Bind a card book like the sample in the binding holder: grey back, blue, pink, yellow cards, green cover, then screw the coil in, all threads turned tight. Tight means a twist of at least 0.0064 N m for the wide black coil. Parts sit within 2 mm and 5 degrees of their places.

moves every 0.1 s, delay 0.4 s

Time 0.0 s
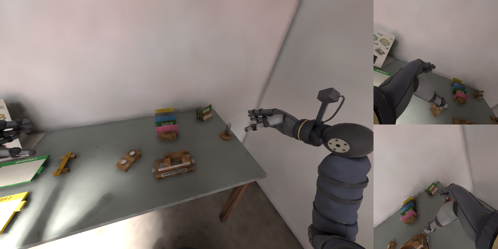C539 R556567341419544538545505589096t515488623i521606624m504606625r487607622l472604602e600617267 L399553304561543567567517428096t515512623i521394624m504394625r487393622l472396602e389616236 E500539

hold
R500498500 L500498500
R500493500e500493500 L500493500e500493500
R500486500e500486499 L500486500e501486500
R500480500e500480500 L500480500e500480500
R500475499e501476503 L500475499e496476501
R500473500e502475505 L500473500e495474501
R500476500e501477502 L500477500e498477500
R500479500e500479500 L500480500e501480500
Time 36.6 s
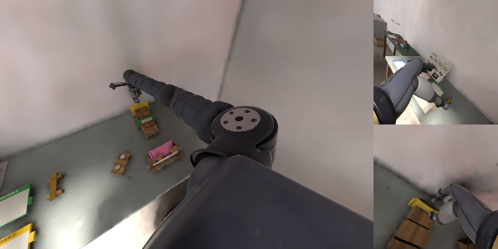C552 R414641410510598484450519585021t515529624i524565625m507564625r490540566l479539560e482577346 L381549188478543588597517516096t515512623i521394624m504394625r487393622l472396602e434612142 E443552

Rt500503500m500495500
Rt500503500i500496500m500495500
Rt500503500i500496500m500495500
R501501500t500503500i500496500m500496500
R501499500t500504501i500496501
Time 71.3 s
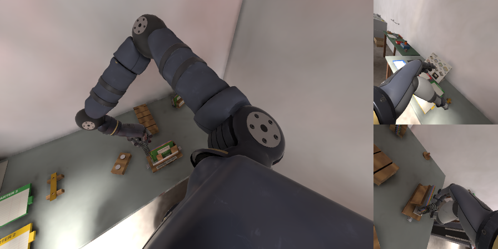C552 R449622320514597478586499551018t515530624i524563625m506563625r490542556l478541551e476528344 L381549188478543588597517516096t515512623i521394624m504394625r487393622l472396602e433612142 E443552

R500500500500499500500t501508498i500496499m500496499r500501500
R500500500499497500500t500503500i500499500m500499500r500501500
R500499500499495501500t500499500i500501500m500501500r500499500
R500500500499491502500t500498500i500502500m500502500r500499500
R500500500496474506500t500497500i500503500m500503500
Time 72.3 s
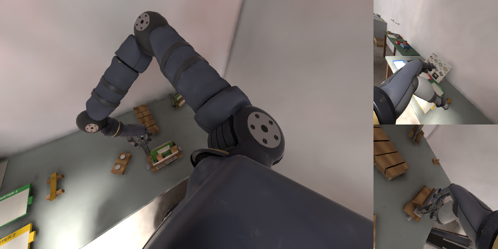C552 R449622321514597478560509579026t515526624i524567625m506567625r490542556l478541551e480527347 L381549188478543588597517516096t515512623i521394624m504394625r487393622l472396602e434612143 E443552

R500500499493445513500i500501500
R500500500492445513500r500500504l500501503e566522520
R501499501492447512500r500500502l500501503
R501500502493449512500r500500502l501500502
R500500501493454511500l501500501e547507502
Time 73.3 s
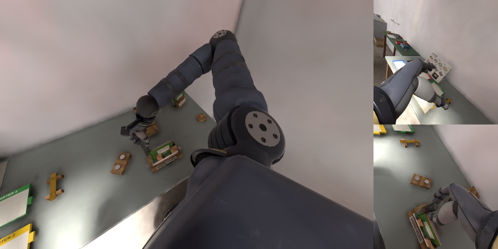C552 R450622320515597479405520522032t515524624i524570625m506570625r490540565l479540559e530540364 L381549188478543588597517516096t515512623i521394624m504394625r487393622l472396602e433612142 E443552

R500501501496470507500e503523501
R500500500495466508500e499527501 Le499499499
R500499500495464509500e495527500
R500500500494462509500e486530500
R500500500493455510500
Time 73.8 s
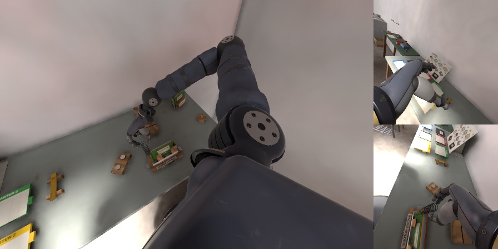C552 R449622321515597479406507466032t515524624i524570625m506570625r490540566l478539559e535546364 L381549188478543588597517516096t515512623i521394624m504394625r487393622l472396602e433612142 E443552

R500500500493448512500
R499500500492445513500
R499500499492445512500
R499500499493445512500e449507492
R499500500494450511500e453500491
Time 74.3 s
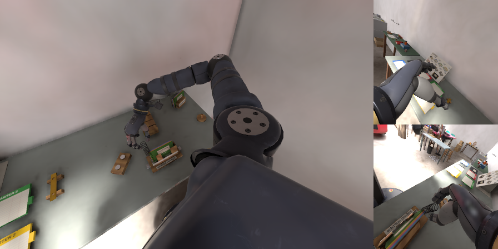C552 R449622321514597479458486411032t515524624i524570625m506570625r490540566l478539559e525560364 L381549188478543588597517516096t515512623i521394624m504394625r487393622l472396602e433612142 E443552

R500500500496469507500
R500500500499488502500
hold
hold
hold
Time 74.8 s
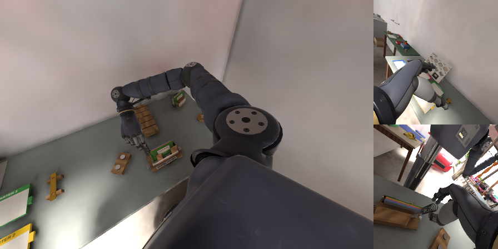C552 R449622321514596477543474414032t515524624i524570625m506570625r490540566l478539559e504563360 L381549188478543588597517517096t515512623i521394624m504394625r487393622l472396602e434612142 E443552

hold
R500500500501501500500t500505500i500496500m500495500
R500500500501502500500
R501500501501504499500i500496500m500495500
R501500501501510498500t500504500i500496500m500495500
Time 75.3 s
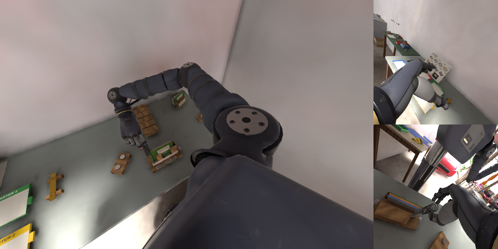C552 R449622321514597478545474414032t515524624i524570625m506570625r490540566l478539559e502563360 L381549188478543588597517516096t515512623i521394624m504394625r487393622l472396602e433612142 E443552

R500500500503527494500t500504500i500496500m500495500e523495506
R500500500506544490500t500499500i500496500m500499500
R501501500508553488500i500496500
R502501500508555488500t500504499i499500500m500497499e550488506
R501500500508554489500t501510498i499499499m500495498r500500499l500500499
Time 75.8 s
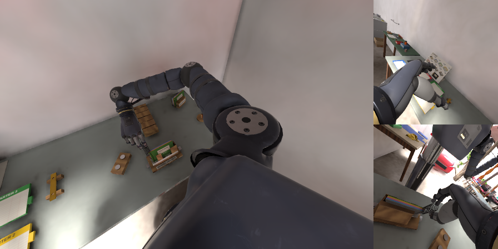C552 R449622321514597478525475406020t515529625i524564625m506563626r490540566l478539559e507563361 L381549188478543588597517516096t515512623i521394624m504394625r487393622l472396602e434612142 E443552

R500500500507552489500t502514497i499497499m500494498r500500497l501500497
R500500499506546491500i499495499m500493498e531483499
R501500499506539492500r500500497l501501497
R501500499505536492500t500511497i499495498m499493497r500500497l501501497
R500501499504534492500r500500497
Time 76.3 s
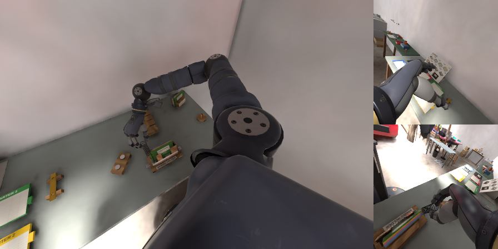C552 R449622321515597479433494426018t515530624i524563625m507563626r490540564l479539558e531556364 L381549188478543588597517516096t515512623i521394624m504394625r487393622l472396602e433612142 E443552

R500500499505534493500r500500497l500500498e503491500
R500500500505534493500
R500500500505535492500r500501498l500500498e491495501
R500501500505537491500
R499500500506539492500
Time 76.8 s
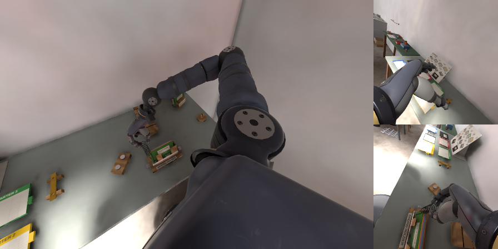C552 R450623320515597479402511483017t515530624i523563625m506562625r491540560l479540554e538550363 L381549188478543588597517516096t515512623i521394624m504394625r487393622l472396602e433612142 E443552

R499501500506543491500r499501498l500501499e464497502
R499501500507550489500
R499501500508554487500
R499501500508555487500t499511497r500502499l500501499e437500491
R499501500508555487500
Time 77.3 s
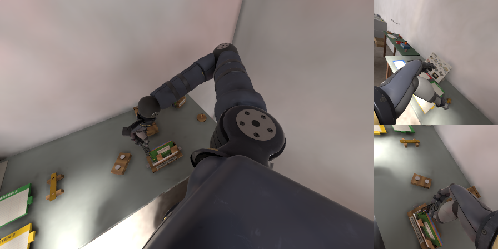C552 R450623320514597478417524550017t515530624i523563625m506562625r490541557l479540552e528549364 L381549188478543588597517516096t515512623i521394624m504394625r487393622l472396602e433612142 E443552

R499500500508555487500
R500501499508555486500e452497483 Le500500499
R501501499508555486500e456478481
R500500499507548489500e467477483
R500500499505535492500e478485487
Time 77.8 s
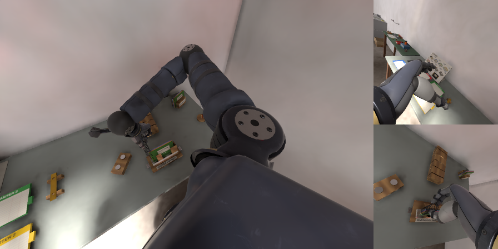C552 R450624321513597478503522598017t514530624i523563625m506563625r490543556l478542550e499550360 L381549188478543588597517517096t515512623i521394624m504394625r487393622l472396602e434612143 E443552

R500500500503526494500e484484489
R501500500502523494500e478463480
R501500500503522495500e473454471
R499499500503515497500e482467478
hold
